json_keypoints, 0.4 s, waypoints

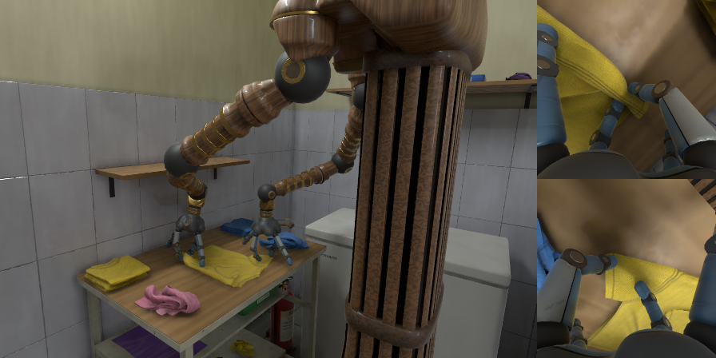R 470 -175 20, 0 0 -100, 19 98 0, 47, tips 0 -33 178, 146 0 157, 0 34 178, -146 0 158. L 734 54 28, 5 25 -97, 11 96 25, 10, tips 0 17 180, 126 0 172, 0 -12 180, -126 0 172. Base. Camera -284 890 592, 57 -81 -17, -82 -58 3
{"right": {"points": [470.5, -175.2, 139.8, 463.9, -208.2, 19.8, 477.0, -142.0, 19.8], "thumb": [0.0, -33.3, 178.4], "index": [146.3, -0.1, 157.3], "middle": [-0.3, 33.7, 178.3], "ring": [-145.9, -0.1, 157.7]}, "left": {"points": [727.6, 24.3, 144.5, 735.2, 68.3, 32.1, 732.0, 39.9, 24.7], "thumb": [0.0, 16.8, 180.1], "index": [126.2, -0.1, 172.3], "middle": [0.4, -12.3, 180.0], "ring": [-125.9, 0.1, 172.4]}, "base": [0.0, 0.0, 0.000]}

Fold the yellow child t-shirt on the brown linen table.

{"right": {"points": [470.6, -175.6, 139.6, 464.0, -208.7, 19.5, 477.1, -142.3, 19.6], "thumb": [0.0, -34.0, 179.3], "index": [145.6, -0.1, 157.1], "ring": [-146.2, -0.1, 157.4]}, "left": {"points": [727.2, 15.4, 148.1, 735.1, 65.4, 33.5, 727.1, -5.5, 24.6], "thumb": [0.0, 35.7, 179.0], "index": [145.8, 0.0, 157.3], "middle": [0.1, -35.7, 178.9], "ring": [-146.2, 0.1, 157.5]}, "base": [0.2, 0.0, 0.000]}
